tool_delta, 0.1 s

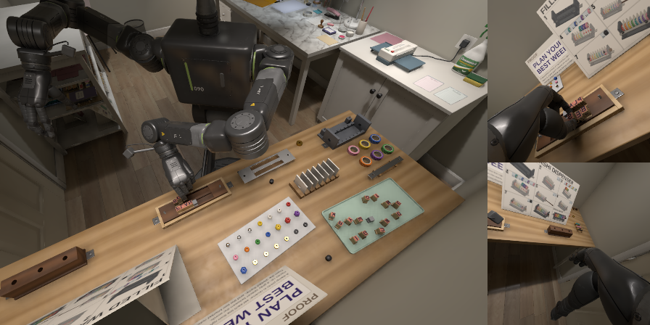R -548 453 494, 0 100 0, -15 0 -99, 96, tips 15 -12 123, 21 106 124, 4 106 125, -13 107 122, -28 104 102. L -201 647 343, 12 98 -18, -49 22 84, 2, tips 16 -35 124, 16 -60 125, 6 -45 63, -11 -43 56, -22 -42 51. Base. Camera 694, 0 81 59, 100 0 0

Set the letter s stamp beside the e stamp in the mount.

R500500500500500500500t500500500i500500500r500500500 L500502502500500500498t501490497i501509496m500500500r500500500l500500500 B500500500
